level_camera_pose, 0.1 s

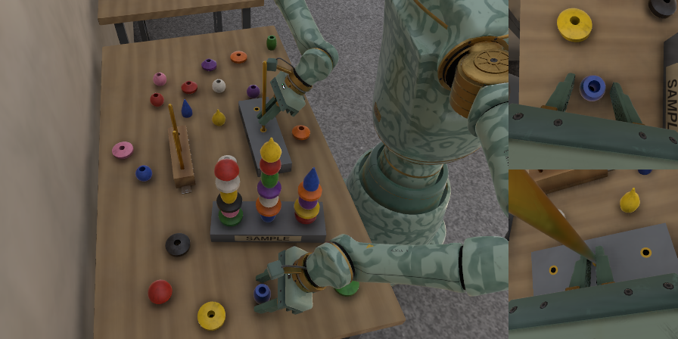R 22 745 771, -63 76 -14, -22 0 98, 9. L 14 800 316, -64 77 3, 5 0 100, 54. Base. Camera 826, 0 78 62, 100 0 0
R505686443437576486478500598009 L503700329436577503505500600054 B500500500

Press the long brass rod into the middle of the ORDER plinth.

R505689443437577485478501598000
